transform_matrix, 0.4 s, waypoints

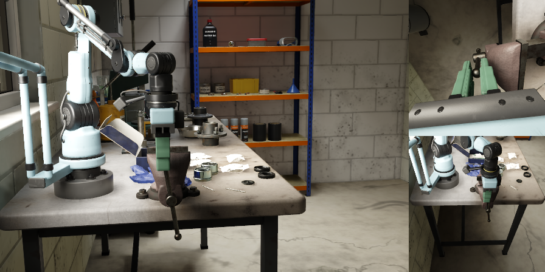R 273 -219 992, -1 0 -100, -25 97 0, 17. Camera 496 -1183 1217, -13 98 -17, 99 13 -2
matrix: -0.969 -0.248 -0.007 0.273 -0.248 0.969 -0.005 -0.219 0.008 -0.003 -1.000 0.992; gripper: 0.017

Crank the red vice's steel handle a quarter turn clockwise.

matrix: -0.969 -0.248 -0.001 0.289 -0.248 0.969 -0.001 -0.214 0.001 -0.001 -1.000 0.991; gripper: 0.027
